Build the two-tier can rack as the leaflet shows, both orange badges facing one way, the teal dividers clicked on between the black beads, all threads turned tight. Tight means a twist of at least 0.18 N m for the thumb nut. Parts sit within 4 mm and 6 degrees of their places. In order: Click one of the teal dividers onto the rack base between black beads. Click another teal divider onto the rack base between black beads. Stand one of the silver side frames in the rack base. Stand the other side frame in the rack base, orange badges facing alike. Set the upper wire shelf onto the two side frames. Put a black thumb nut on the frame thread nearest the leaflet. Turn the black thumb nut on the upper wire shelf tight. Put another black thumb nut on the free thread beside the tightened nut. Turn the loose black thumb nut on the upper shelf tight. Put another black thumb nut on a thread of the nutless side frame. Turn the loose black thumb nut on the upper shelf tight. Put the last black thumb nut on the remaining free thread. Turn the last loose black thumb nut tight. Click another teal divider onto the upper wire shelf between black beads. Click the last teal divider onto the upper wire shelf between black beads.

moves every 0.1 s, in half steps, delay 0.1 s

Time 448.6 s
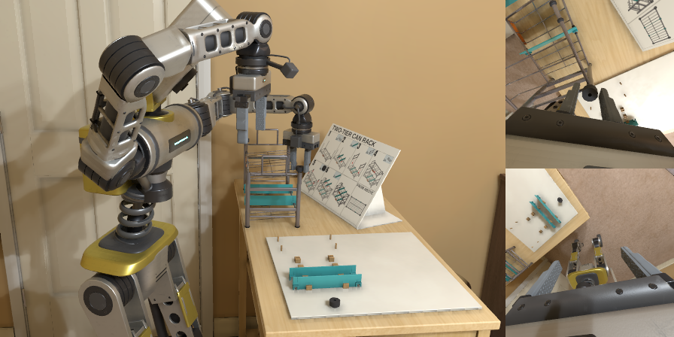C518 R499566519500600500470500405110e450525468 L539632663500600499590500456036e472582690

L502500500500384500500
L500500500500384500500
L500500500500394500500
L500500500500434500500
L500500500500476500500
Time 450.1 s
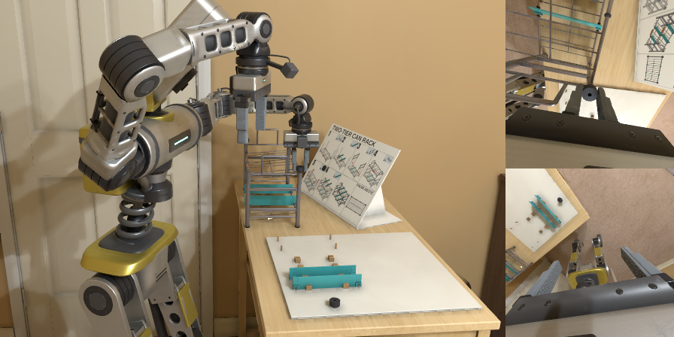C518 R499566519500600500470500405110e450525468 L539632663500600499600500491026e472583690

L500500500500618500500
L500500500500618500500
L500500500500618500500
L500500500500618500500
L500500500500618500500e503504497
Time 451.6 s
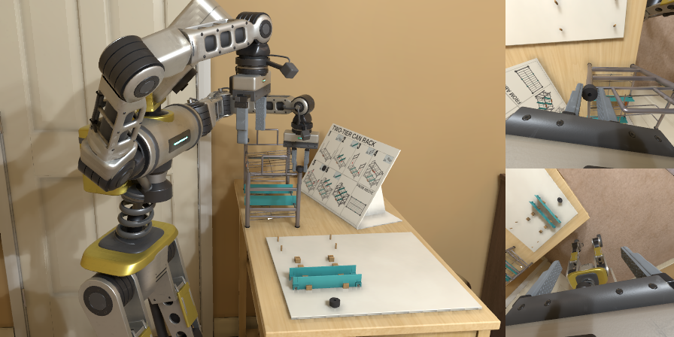C518 R499566519500600500470500405110e450525468 L539632662500600501404500528026e473582690

L500500502500586500500
L500500500500556500500e498506499
L500500500500542500500
L500500500500540500500
L500500502500538500500
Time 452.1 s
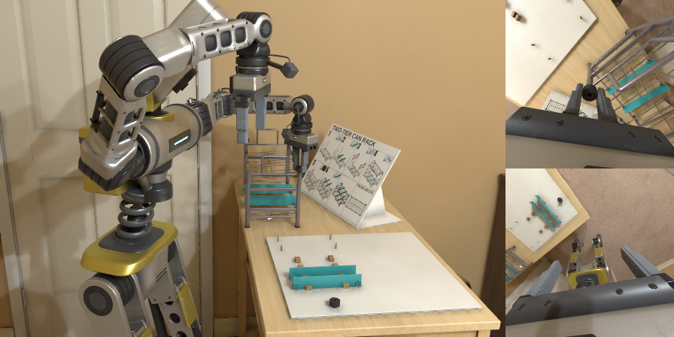C518 R499566519500600500470500405110e450525468 L539632663500600501441500581026e472583690

L500500502500544500500
L500500500500572500500
L500500500500592500500
L500500500500566500500
hold
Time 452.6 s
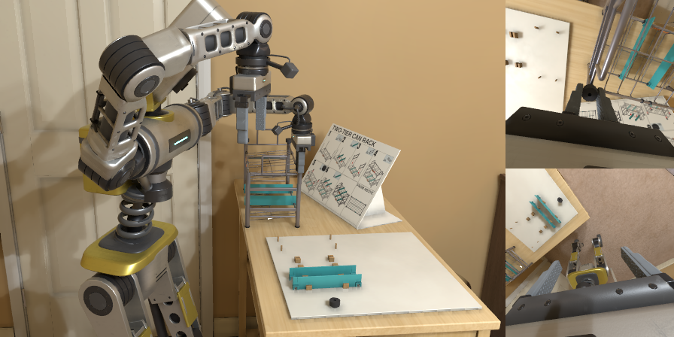C518 R499566519500600500470500405110e450525468 L539632663501600500497500600026e472582690

hold
hold
L500500500500498500511
L500500500500488500500
L500500500500448500500e501508498
L500500500500408500500
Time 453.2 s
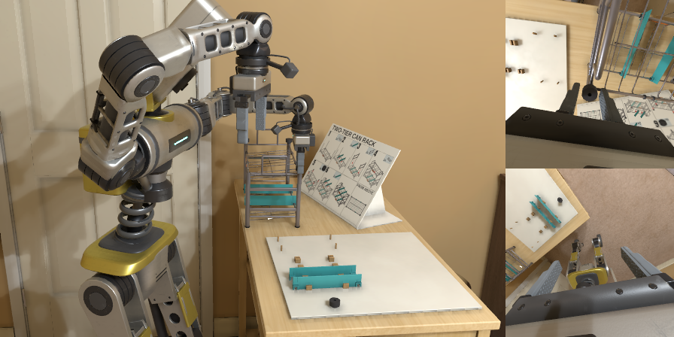C518 R499566519500600500470500405110e450525468 L539632663501600501498500600037e472582690

L500500500500390498500
L500500500500386500500
L500500500500384500500
L500500500500384500500
L500500500500384498500e500504498
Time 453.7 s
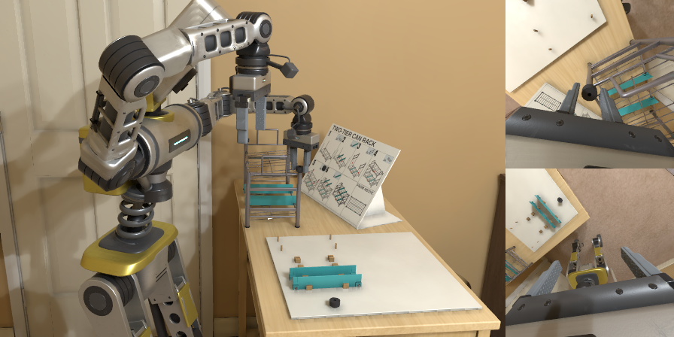C518 R499566519500600500470500405110e450525468 L539632663500600501416499554037e472582690

L500500500500386500500
L500500500500386500500
L500500500500386500500
L500500500500384500500e500506498
L500500500500384500500
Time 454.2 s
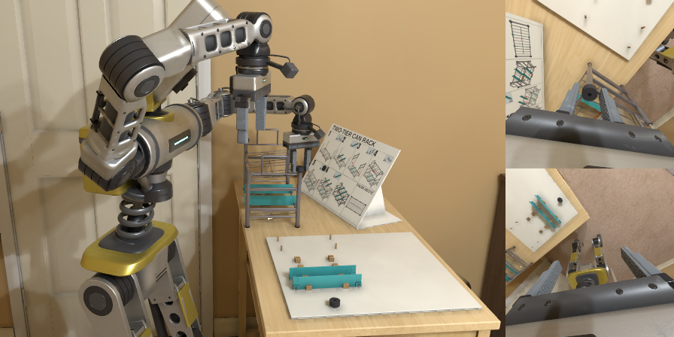C518 R499566519500600500470500405110e450525468 L539632663499600501413500451037e473582690

L500500500500384500500
L500500500500384500500
L500500500500384500500
L500500500500384500500
L500500500500386500500e496506499
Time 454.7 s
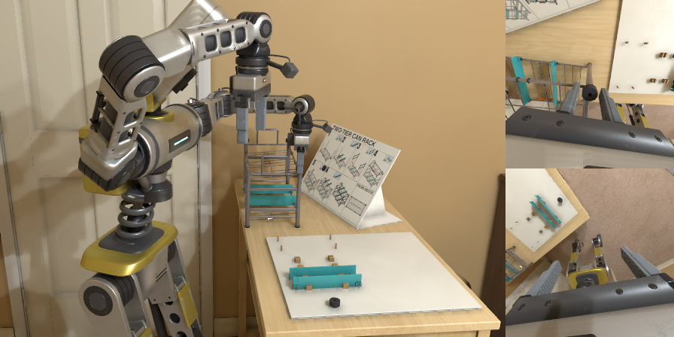C518 R499566519500600500470500405110e450525468 L539632663499600500504500400037e473582690

L500500500500386500500
L500500500502386500500
L500500500500386500500
L500500500500384500500
L500500500500384500500e500506498
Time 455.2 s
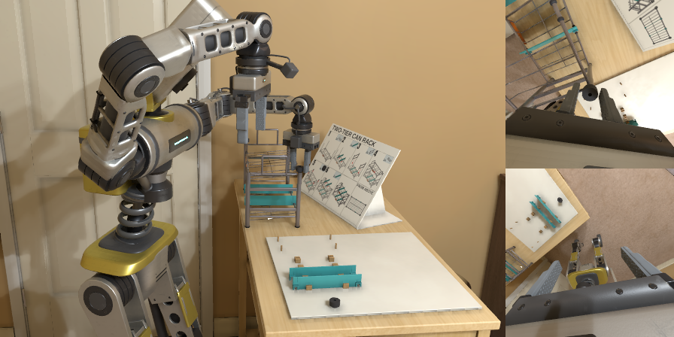C518 R499566519500600500470500405110e450525468 L539632663500600499590500456037e472582690

L502500500500386500500
L502500500500392500500
L500500500500432500500
L500500500500476500500
hold
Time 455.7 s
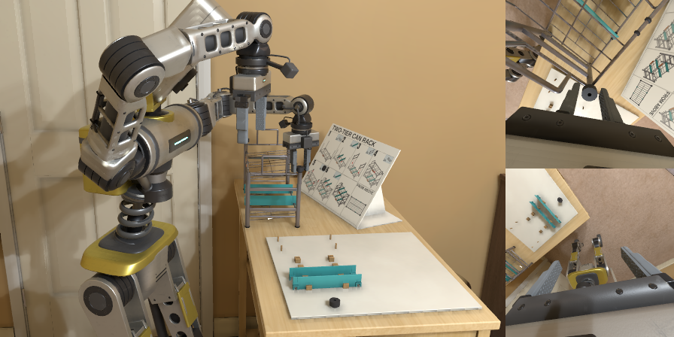C518 R499566519500600500470500405110e450525468 L539632663501600500588500547037e472583690

hold
L500500500500502500463
L500500500500512500500
L500500500500552500500
L500500500500592500500
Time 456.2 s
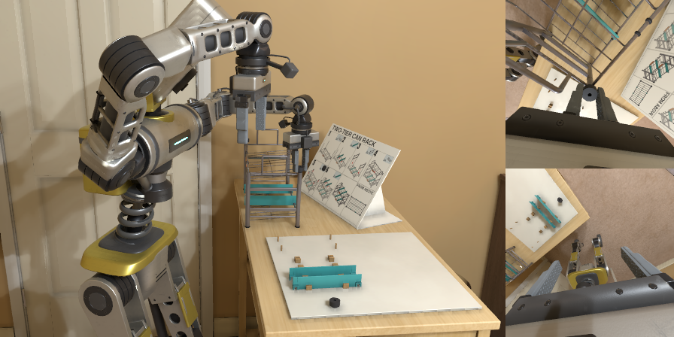C518 R499566519500600500470500405110e450525468 L539632663501600499591500541024e472583690

L500500500500610500500e503504497
L500500500500614500500
L500500500500616500500
L498500500500618500500
L498500500500618500500
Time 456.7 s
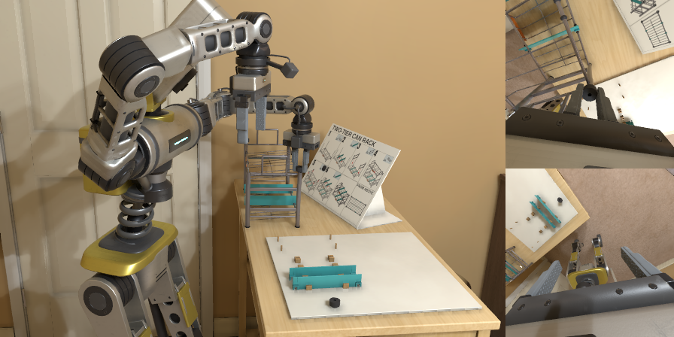C518 R499566519500600500470500405110e450525468 L539632663500600499581500441024e472583690

L498500500500618500500e501504498
L498500500500618500500
L498500500500616500500
L498500500500616500500
L498500500500618500500
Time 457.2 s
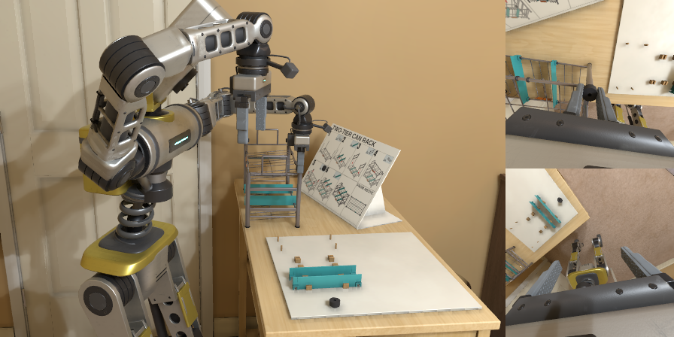C518 R499566519500600500470500405110e450525468 L539632663499600500484500401024e473582690

L498500500500618500500e500504498
L498500500500618500500
L498500500500618500500
L498498500500616500500
L498498500500616500500e500504498
